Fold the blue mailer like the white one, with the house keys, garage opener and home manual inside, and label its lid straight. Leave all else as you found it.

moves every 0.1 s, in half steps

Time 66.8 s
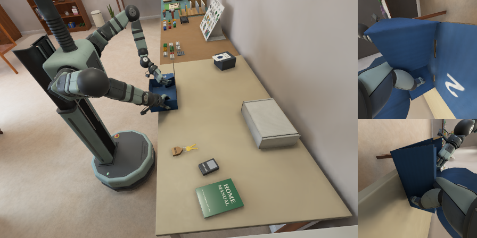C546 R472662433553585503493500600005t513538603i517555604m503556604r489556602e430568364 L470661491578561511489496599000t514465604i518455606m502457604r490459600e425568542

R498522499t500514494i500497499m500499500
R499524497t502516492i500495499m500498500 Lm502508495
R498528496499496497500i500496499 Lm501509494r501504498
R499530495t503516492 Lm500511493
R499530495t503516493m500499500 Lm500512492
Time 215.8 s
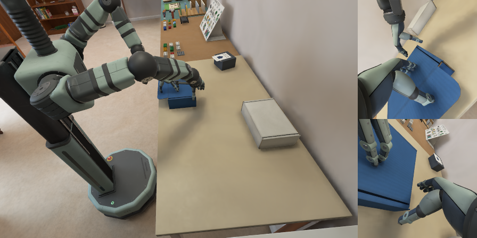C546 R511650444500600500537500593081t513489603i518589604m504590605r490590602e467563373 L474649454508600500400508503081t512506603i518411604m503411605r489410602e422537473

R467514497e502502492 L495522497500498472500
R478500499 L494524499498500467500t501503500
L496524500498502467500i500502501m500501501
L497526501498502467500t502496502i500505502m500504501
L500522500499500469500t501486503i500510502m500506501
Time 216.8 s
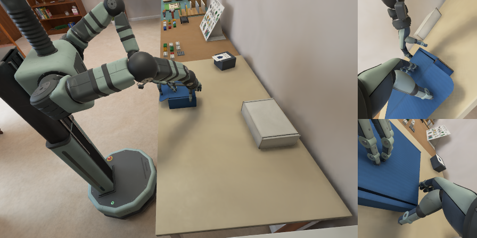C546 R508651444500600500537500593081t513489603i517589604m504590605r490590602e467563371 L470650453522598500402522503072t512499606i518416606m503413606r489410602e424543478

L455488497501500503500t501505499i500499500e491490511
L464492498499500486500t500506499i500498500m500499500e500508512
L476496498499500474500t500507498i500497499m500499500r500502500e509524508
L483498497499500474500t500507498i500496499m500497500r500499500e516526493
L486502496499500478500i500495499r500499500e528520440
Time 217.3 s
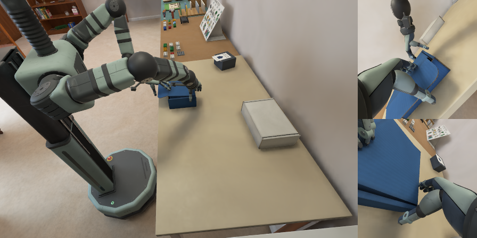C546 R508651444500600500537500593081t513489603i518588604m504590605r490590602e467563371 L463648453537593499407537503081t513509604i517412604m503411605r489410602e424545480

L488500500499500481500e536518382
L496496500500500488500e522516402
L499494497499500495500i501500500
Li501500500m501501500
Ri500501499
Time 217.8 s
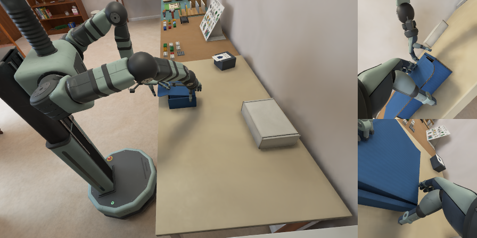C546 R508651444500600500537500593081t513489603i518588604m504590605r490590602e468563371 L463647453544590499410544503081t513511603i518411604m503410605r489410602e429547461

Lm500501500
Ri500502499 Li499500500
R497500498
R495500497i501503499 L496500500i499499500
Ri501504499 Lm500501500
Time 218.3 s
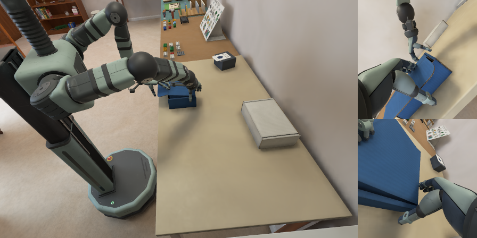C546 R508651444500600500537500593081t513489603i517589604m504590605r490590602e468562371 L463647453544590499410544503081t513511603i517411604m503410605r489410602e429547461

L496500500
R497498501
hold
L506498501
L522492501501500498500
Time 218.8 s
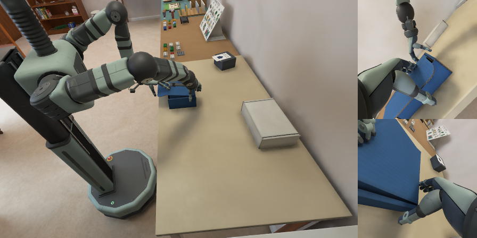C546 R508651444500600500537500593081t513489603i518591603m504590605r490590602e468562371 L464647452544590499410544503081t513511603i517411604m503410605r489410602e429547464

Ri500499500 L534490506500500493500m500501500
L535492507500500488500
Ri500499501 L537492500499500486500i501499500m501500500
L538492501499500486500m500499500
Ri503496502 L538492501t500496501
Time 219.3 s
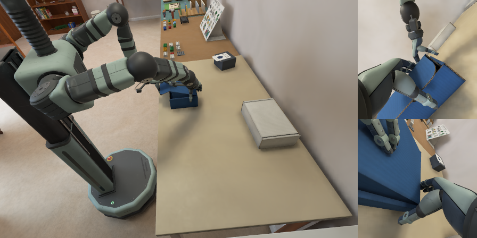C546 R509651443501600500538500592081t513489603i514594602m503590605r490590602e467563371 L474645453553585499415553503081t513516601i518409604m504409605r489410602e430548463

Ri503494503 L542486503500500500500t499494502e484496592
Ri504492503 L546484504500500512500t499491503m500502501e467492624
R488500505i505491504 L550484506500500523500t499491503i500503501e461490607
Ri506491504 L552488507503500532500t499489503i500506502m500505501e473494563
Ri506491504 L552502507503500534500t498488504m500507502r501503501e492498518
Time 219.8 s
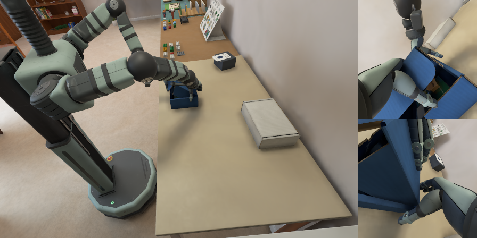C546 R509651444501600500539500592081t513489603i514591603m503590605r490590602e467562371 L486642454539592499408539504081t514513602i518407603m503407604r489408602e423546485

Ri506492503 L539508504502498529500t498489504i499508503
Li499507503m500506502
Ri507492503 L506504501t499492502
Lm500503500r500499500
Ri506493502
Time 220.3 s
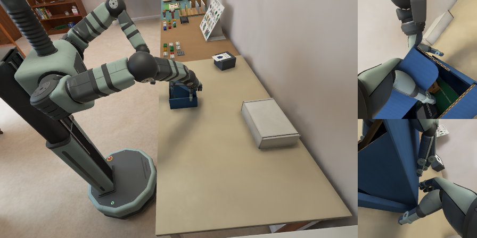C546 R509650444501600500539499592081t513489603i518588605m504590605r490590602e468562371 L489643454531595500405531503081t512507604i517413605m503413606r490410602e423546485

hold
Lm500500499
Ri504497501 Lt500497501i500501500
Li500499500m500499500
Ri504499501 Lt500498500m500498500
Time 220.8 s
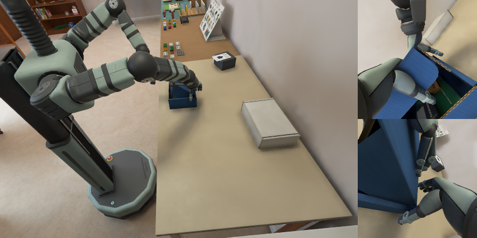C546 R509650444501600500538499592081t513489603i519586605m504590605r490590602e467562371 L489643454531595500405531503081t512508604i517414605m503413605r490410602e423546485

Lt501497500i500498499m500498500
Ri503499500 Lt501498500
L498500499499500502500i500498499m500499500
Ri503499500
Li501497499
Ri502499501
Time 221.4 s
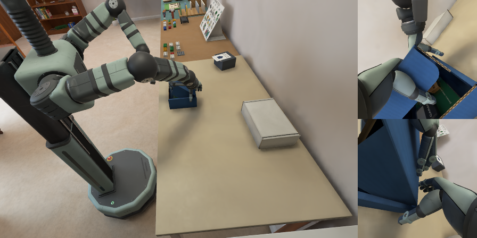C546 R509651444501600500538500592081t513489603i519588604m504590605r490590602e467562371 L489643454530595499405530503081t513508603i518413605m503411605r490410602e423545485

Ri502499501 Li501496499
Ri502499500 L500500500t500497500
Lt500498500i500498499
Ri502499500 Li500501500
Lt500498500
hold
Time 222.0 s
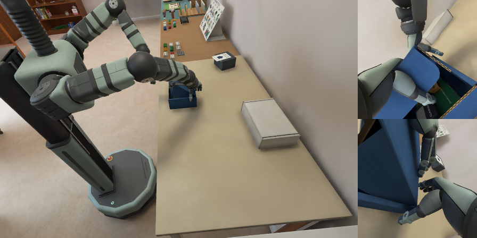C546 R508650444501600500538499592081t513489603i518588605m504590605r490590602e467562371 L489643454530596499404530503081t513507603i518411604m503411605r490410602e423545485

L498500499
Ri502501500
hold
Ri503502499
hold
R499490495502498501500
R514460480505498499500
R520434465509498496500
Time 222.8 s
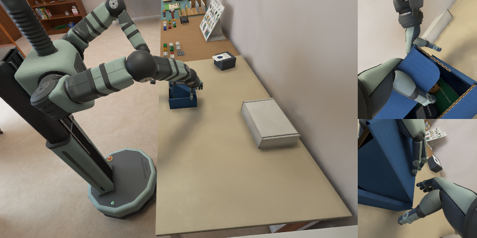C546 R511645441501600503537497593081t513489603i520587605m504590605r490590602e468560368 L489643454529596499404529503081t513507603i518411604m503411605r490410602e423546485

R503424455513494494500i499502499
R476430454516490493500i498503499
R456438456517490494500i498503499
R438452464516490496500
R418476478511494497500e485484438
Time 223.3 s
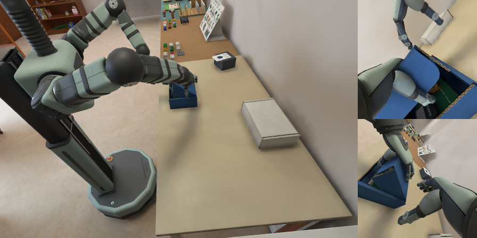C546 R500629431506598518529481594081t513489603i518589604m504590605r490590602e464549347 L489643454530596499405530503081t513507603i518411604m503411605r490410602e423546485

R416498489505498499500
R439514497
R462522501 L500502500501500503500i499500500
R472526500 L501508498500502507500
R478524499 L500510496501502510500
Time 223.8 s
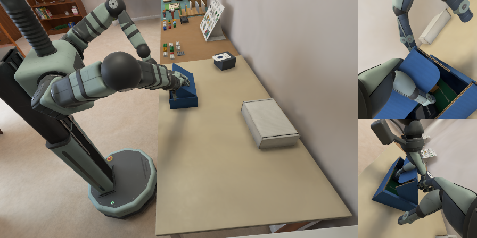C546 R487633430507598520529479593081t513489603i517590604m504590605r490590602e463549342 L489644454526596499404526504081t513507603i517409603m503409605r490410602e423546484

R482522499 L496510495501502510500i500502501
R483522497 L492510498499500509500
R485522498i502497501 L494510499498500511500i501504501m501503501
R484526500i503496502 L494508499i501506502m501505502
R484534500i503494503 L491504499i501508502m501507502r500503500
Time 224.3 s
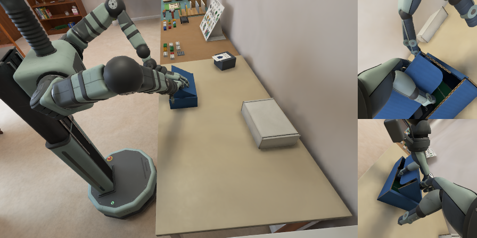C546 R484637430508597521530478593081t513489603i515594602m503591605r490590602e464551342 L487645454523597500403523504081t513508603i517406602m503405604r490407602e423546484

R484536500i504493503 L491500499500500504500i501509503m501509502
R488522500i504492503 Li501510503m501509502
R494506499i503493503 L498496499i501507502
Ri503493503 Lt499497501i500507502r500499500
Li500507502
